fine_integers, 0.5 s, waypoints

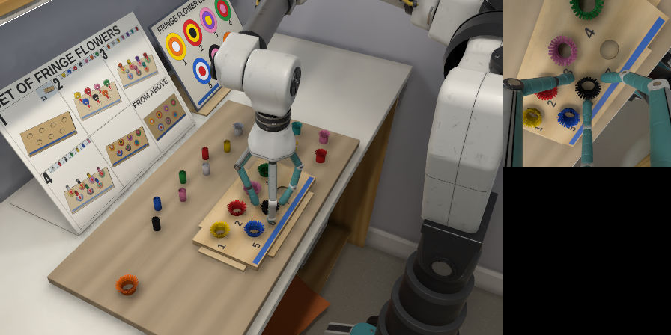R 334 54 44, 0 0 -100, -100 -4 0, 45, tips 0 -28 199, 26 15 199, -25 15 199. Base. Camera 9 676 756, 38 -65 -66, -86 -51 0
33409,5445,4424,-22655,21727,14,4545,0,-2844,19891,2570,1507,19855,-2508,1486,19869,0,0,0

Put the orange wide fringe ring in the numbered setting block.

33319,5477,5425,-22651,21725,19,4503,0,-2922,19959,2468,1435,19918,-2548,1430,19933,1,0,0
